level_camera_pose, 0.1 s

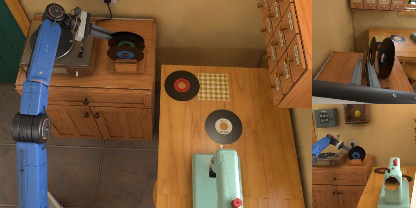R -197 1202 936, 87 50 0, -5 9 -99, 13. Camera 2131, 1 90 44, 100 -1 0
R451801484587550500495509401013

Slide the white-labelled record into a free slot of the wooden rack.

R445797483
